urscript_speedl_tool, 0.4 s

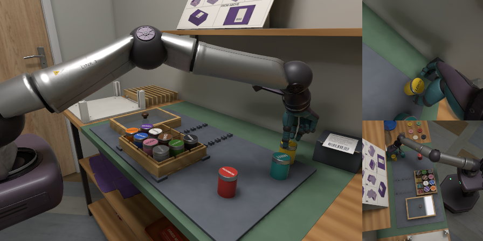R 333 308 613, 0 100 0, 71 0 70, 59, tips 15 9 124, 24 83 125, 6 84 125, -10 40 66, -21 39 59. Base. Camera 394, 0 37 93, 100 1 0

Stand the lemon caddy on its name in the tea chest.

speedl(in_tool([0.000, 0.002, 0.024, 0.00, 0.00, 0.00]), a=5)
rq_move(131)
set_thumb([0.000, 0.012, 0.000])
set_index([0.000, -0.019, 0.000])
set_middle([0.000, -0.018, 0.000])
set_ring([0.000, 0.000, 0.000])
set_little([0.000, 0.000, 0.000])
set_base([0.000, 0.000, 0.000])
